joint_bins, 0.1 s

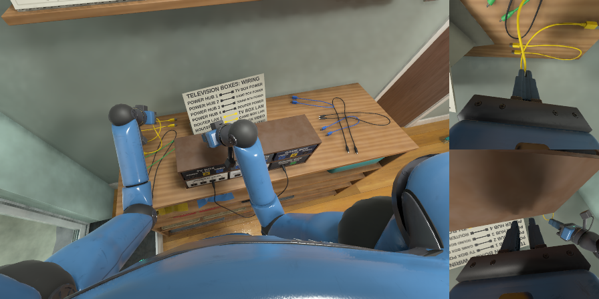R joints -21 7 135 9 -100 7, 490 -20 221, 57 38 -73, -39 90 17, 22. L joints 2 21 103 8 -85 -11, 669 208 161, 62 -12 -77, 19 98 1, 2. Torso joints 627. Base. Camera 98 -12 758, 52 -9 -85, -17 -99 0

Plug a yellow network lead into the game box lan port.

128 128 128 128 128 128 59 124 128 119 129 134 124 1 128 128 128 128
